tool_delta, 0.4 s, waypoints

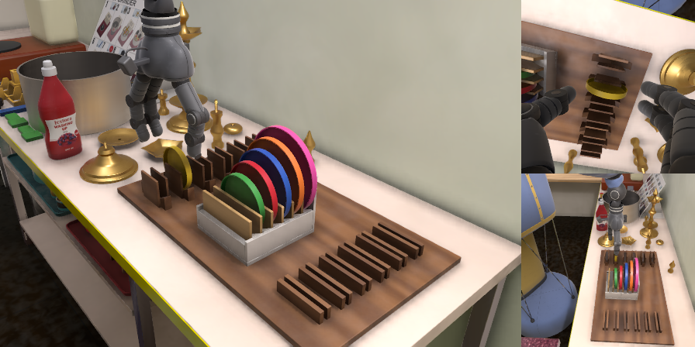R -154 348 780, 0 100 0, -76 0 65, 92, tips 0 -58 177, 15 56 178, -15 57 178. Camera 471, 0 47 88, 100 0 0

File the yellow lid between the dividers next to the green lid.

R500500515500500501499t500501500i500500500m500499500
